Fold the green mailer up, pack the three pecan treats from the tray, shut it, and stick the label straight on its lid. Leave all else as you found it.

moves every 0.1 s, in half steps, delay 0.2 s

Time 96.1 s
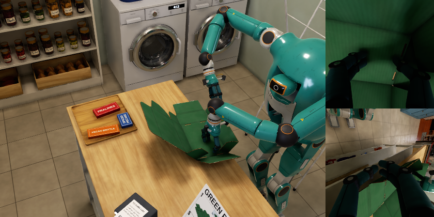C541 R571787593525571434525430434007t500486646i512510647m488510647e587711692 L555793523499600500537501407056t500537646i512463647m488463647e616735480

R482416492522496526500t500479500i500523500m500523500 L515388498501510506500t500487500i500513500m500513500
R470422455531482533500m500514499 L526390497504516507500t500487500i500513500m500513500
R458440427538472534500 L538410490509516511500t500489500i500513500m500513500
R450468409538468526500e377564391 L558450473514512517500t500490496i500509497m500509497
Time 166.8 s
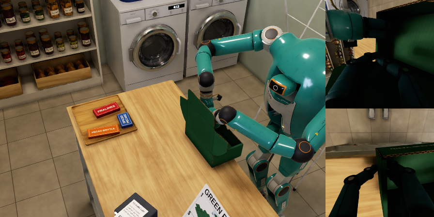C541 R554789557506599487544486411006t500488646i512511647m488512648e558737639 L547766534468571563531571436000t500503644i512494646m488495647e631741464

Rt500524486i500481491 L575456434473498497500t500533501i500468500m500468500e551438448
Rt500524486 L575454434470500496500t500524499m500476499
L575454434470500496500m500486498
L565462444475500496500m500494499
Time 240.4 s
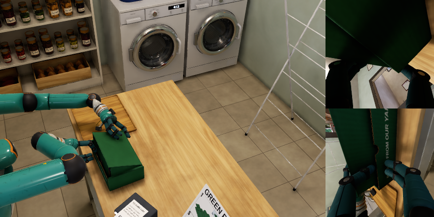C541 R424778496569564532441577473021t500481646i512519647m488519647e428715422 L456775521564525427546563562058t500538646i512463647m488463647e344758555

R487496494t500495501 L493516495511502482500
R481492490498502501500 L491518496512502481500
R476480486494500510500 L491518496511500480500
R476462479490500522500t500501500 L494516497510500478500
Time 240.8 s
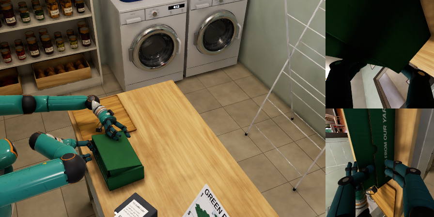C541 R421778495569564532441576474024t500478646i512519647m488519647e428715423 L455776520566522428552555565058t500538646i512463647m488463647e342760554

R488434463482500538500t500503499 L495514496510500481500i500502499
R500416452477500552500t500504499 L496514498510500485500i500502499
R506422458480500549500 L496516498
R505442469484500537500 L497520499
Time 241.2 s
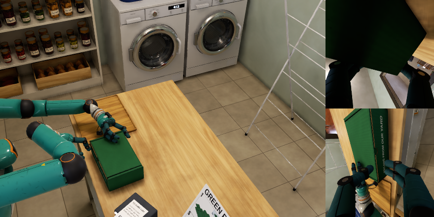C541 R417767488554580524427559467024t500478646i512519647m488519647e430709417 L455778520569516430559543568058t500538646i512463647m488463647e340765552

R504468484490500522500 L498512501
L501498502
L506476503i500503500e505482513
L511454507e510472517
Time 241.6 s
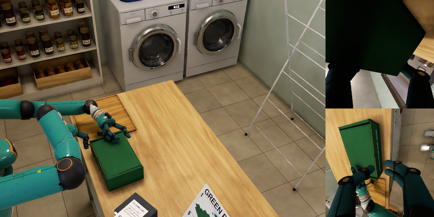C541 R418757482534593515416537461022t500480646i512519647m488519647e432701406 L455778520570516430560541569058t500538646i512462646m488463647e340766551

L506446510i500501500e505470520
L494452513505500504500i500499500
L481448515512494521500
L472446516520488535500
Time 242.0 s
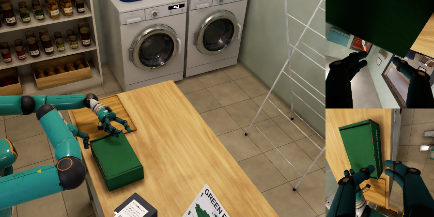C541 R418757482534593515416537462022t500480646i512519647m488519647e432700406 L456769522569517430560540569057t500538646i512464646m488463647e341761555

L464450514527482547500
L460456511531480554500
L461458513530480556500
L464460514529478555500
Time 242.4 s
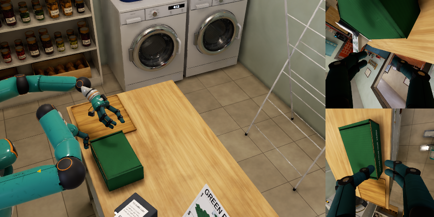C541 R418757482534593515416537462022t500480645i512519647m488519647e432701406 L449758525567547443540542581057t500538646i512464646m488463647e336741568

L472468511524482546500
R500500500 L479478507517488534500
L488490503510494517500
hold
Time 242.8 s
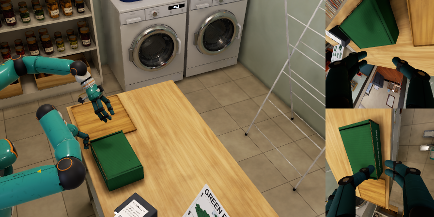C541 R418757482534593515416537462022t500480645i512519647m488519647e432701406 L442751528551578464513534593057t500538646i512463646m488463647e340718571

L500500500
hold
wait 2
R510502473502496496500 L511500480509514504500t500492500i500508501m500508500
R521502444507492492500 L525500456522530506500t500488500i500512501m500512500
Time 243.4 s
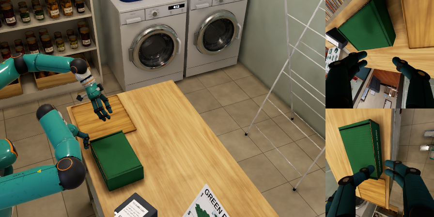C541 R418757482534593515416537462022t500480645i512519647m488519647e432701406 L440750528548581467510532594057t500538646i512463646m488463647e342714570

R537502412509488488500 L543496427535546508500t500488500i500512500m500512500e591472438
R546502388512486484500 L552496410544560509500t500488500i500513500m500512500e612462410
R548502378512484484500 L557496403549566509500t500488500i500513500m500513500e615462388
R543504383512484484500 L553498407547562510500t500496500i500502500m500502500e602466377
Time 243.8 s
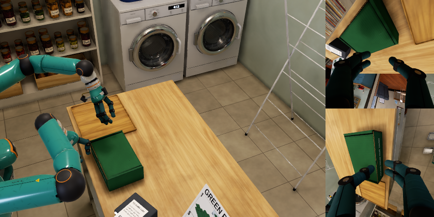C541 R423757471538590521420544459022t500480645i512519647m488519647e434701392 L445750520538588471529519594038t500528646i512473647m488473647e354711563

R529502421507488489500 L533498437532542507500t500490496i500508497m500508497e563476409
R515500462503494494500 L516498468517522502500t500496500i500505500m500504500
R508500482501498497500 L509500488509512499500t500490497i500509498m500508498
R509502483501498497500 L509502488507510500500t500481491i500516494m500516494
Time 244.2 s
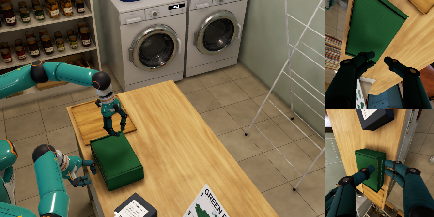C541 R432757448545583534431556455022t500480645i512519647m488519647e427701356 L456749501521597488567494574014t500515644i512484646m488483646e376704538

R508502482502498496500e488508470 L511500482508510502500t500499500i500502500m500502500
R507502480502496496500e489540469 L510498481508512502500t500494498i500506498m500506498
R509500479e490570467 L509500483508512502500t500510505i500493503m500494503
R507502484501496497500e492600477 L510500485508510502500t500508504
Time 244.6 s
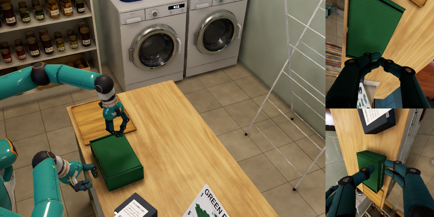C541 R434758445546581535433558454022t500480645i512519647m488519647e425701351 L458750499520598492572491569000t500504640i512494643m488493643e378703533

R507502484e488628484 L510498485507510500500m500494503
R509500479502498496500e479634491 L509500483507510500500
R509500476502498496500e472628500 L509500483510512501500
R511502475502498496500e466630513 L509500483510512501500
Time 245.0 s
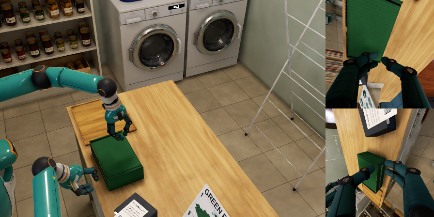C541 R435758441546580538435560453022t500480645i512519647m488519647e422722346 L460749495518598496578488561007t500513645i512488646m488488646e381702527

R512502472501498495500e454648533 L507500484507510500500
R515500470503496494500e441664566 L508502486505508501500
R517502465e442628556 L508500486505508501500
R515506462502498496500e460536482 L508500486508510502500
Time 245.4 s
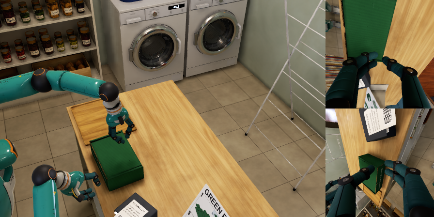C541 R438757435548578541438563453022t500480645i512519647m488519647e414752348 L462749491517599501583485554009t500514646i512488646m488487647e383701520

R512502465503496494500e473476428 L508498486507510500500
R511500466503496494500e472468426 L507502484507508500500
R513500463503494494500e460480435 L506500487507508500500
R528500433507490489500e421498423
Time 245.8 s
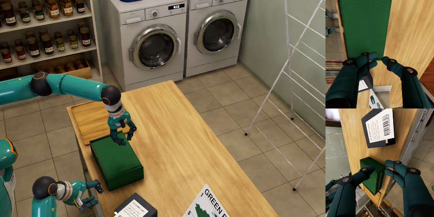C541 R441758427549575544442566453022t500480645i512519647m488519647e405764347 L463749489516599505587484547009t500514646i512488646m488487647e385701513

R540504401511486487500e388500410 L502502499
R536502406510486485500e397480416
R527498431506490487500e425464434
R515500466503496494500e462476466
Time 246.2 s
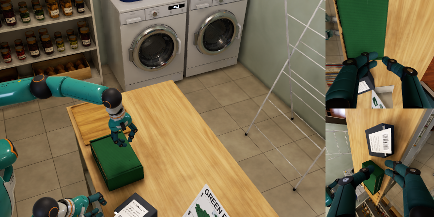C541 R447758413551569551450572453022t500480645i512519647m488519647e389762330 L464749487516598508588482543009t500514646i512488646m488487647e386701510

Re487492489
L500504500
hold
hold
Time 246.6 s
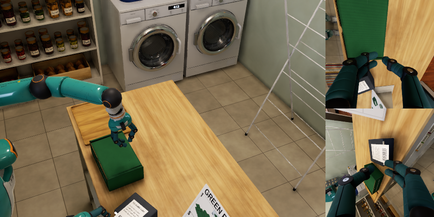C541 R451758404552564556456577453022t500480645i512519647m488519647e379757321 L464750487516598508588482543009t500514646i512488646m488487647e386701509

hold
R505520504509500492500e469494483
R508544507518500483500e441478465
R511560507525500476500e431472461
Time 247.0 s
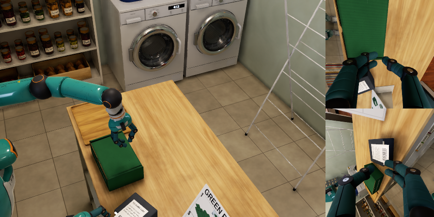C541 R451758404553563556457577454022t500480645i512519647m488519647e379757321 L464749487516598508588482543009t500514646i512488646m488487647e386700509

R512566509531502470500e439484475
R514570513532502468500t500501500i500499500m500499500e456510495
R520562519534500467500t500504499i500497499m500497499e475534512
R521548520531500470500t500501500i500499500m500499500e492542523
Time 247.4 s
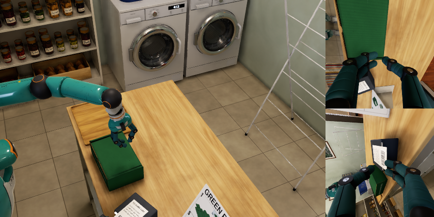C541 R454771406563540566472592471022t500480645i512519647m488519647e366753314 L464750487516598508588482543009t500514646i512488646m488487647e386701510

R518528520519500480500t500504499i500497499m500497499e502534520
R516508521510500490500t500501500i500499500m500499500e513524518
R519504521t500503499i500498499m500498499
R518500520t500503501i500496501m500496501
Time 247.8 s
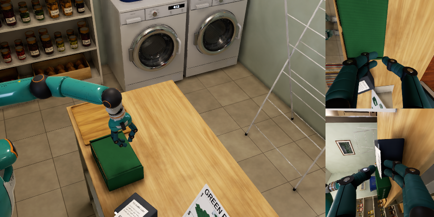C541 R459779411568514572490599490016t500483645i512516646m488516646e365761319 L464749487516598508588482543009t500514646i512488646m488487647e386700509

Rt500503501
Rt500503501i500496501m500496501
Rt500505500i500495500m500494500
R500500500t500505500i500494500m500494500
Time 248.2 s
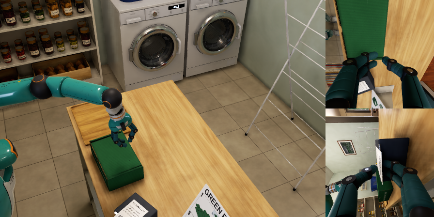C541 R461779414568514572490599490010t500486646i512513647m488513647e367763321 L464749487516598508588482543009t500514646i512488646m488487647e386701509

Rt500505500i500494500m500494500
Rt500505500i500494500m500495500
Rt500504498i500497498m500496498
R500496500t500504498i500497498
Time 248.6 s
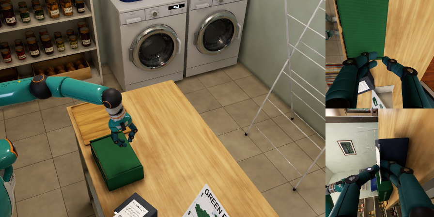C541 R461779414568514572490599490000t500491646i512507647m488507647e367763321 L464749487516598508588482543009t500514646i512488646m488487647e386700509

R500490500t500506498i500496498m500495498
R499476498
R499454498t500505498e508476486
R497434506e513474486
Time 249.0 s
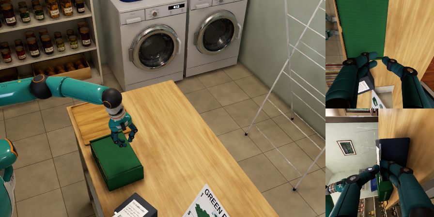C541 R461778414568515572490599490000t500493646i512508647m488508648e367763321 L464749487516598508588482543009t500514646i512488646m488487647e386701509

R490422522501504497500e512490497
R480430549501508497500e515526522
R474472579500512500500m500493498e514586568
R472498604501514502500t500502499e509626612
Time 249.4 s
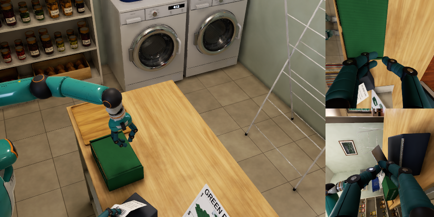C541 R460764417570514570491599490000t500495645i512504646m488512649e370759319 L464749487516598508588482543009t500514646i512488646m488487647e386700509

R470502616500516500500
R468502617500516500500t500503499
R466502617500516500500i500496498m500495498
R466500614500516500500e504554643
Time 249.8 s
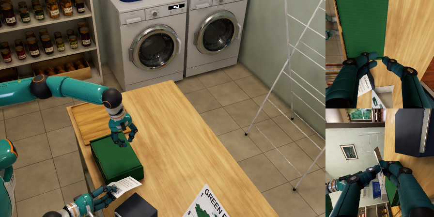C541 R453762440577514562489599491000t500494645i512505646m488510649e372782341 L464749487516598508588482543009t500514646i512488646m488487647e386700509

R469502615500516500500
R470502616500516500500
R469502615500516500500
R469500603500514500500e468502625
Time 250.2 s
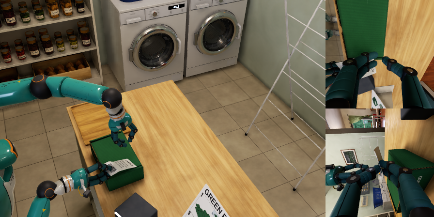C541 R446762465584514553488599493000t500494645i512505646m488510649e372795373 L464749487516598508588482543009t500514646i512488646m488487647e386700509

R475500581500510500500e471496595
R484500553498508501500
R494500522
R499500503500500500500
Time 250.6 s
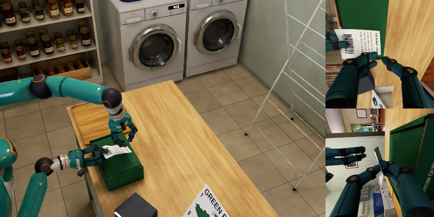C541 R440762485589514544487599494000t500494645i512505646m488510649e365796400 L464749487516598508588482543009t500514646i512488646m488487647e386701509

hold
hold
hold
hold
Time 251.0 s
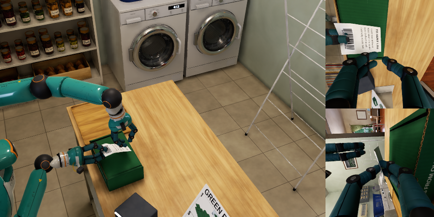C541 R440762486589514543487599494000t500494645i512505646m488510649e364796403 L464749487516598508588482543009t500514646i512488646m488487647e386701509

R502500499
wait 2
R505510509499506498500
R506520515500512500500
R505520513497508506500
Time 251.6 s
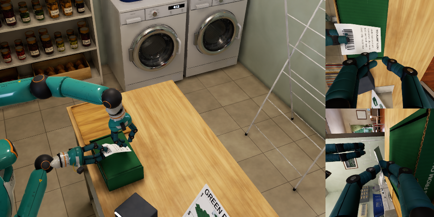C541 R440762486589514543487599494000t500494645i512505646m488510649e365796403 L464749487516598508588482543009t500514646i512488646m488487647e386701510

R505518504495502515500
R505514501493500520500
R504510502491500524500e521488525
R504508502490500527500e538484522
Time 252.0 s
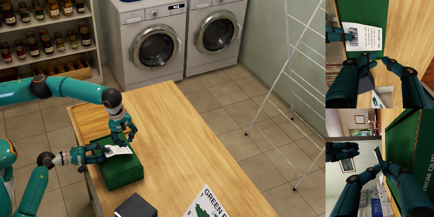C541 R441767488590520538482598492000t500494645i512505646m488510649e363795408 L464749487516598508588482543009t500514646i512488646m488487647e386701510

R504506500490500527500e548482519
R503506501489500525500e546482520
R503504501491500521500
R503502501495500512500
